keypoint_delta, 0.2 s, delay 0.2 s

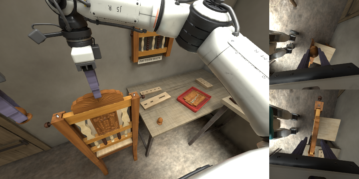R -149 251 288, 0 100 0, -38 0 93, 60. L -388 282 192, 1 100 0, -76 1 65, 35. Base. Head -20 41. Camera 695, 0 66 75, 100 0 0

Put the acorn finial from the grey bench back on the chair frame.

R586472530512499506490499495 L500500500509499493492500507 B500500500
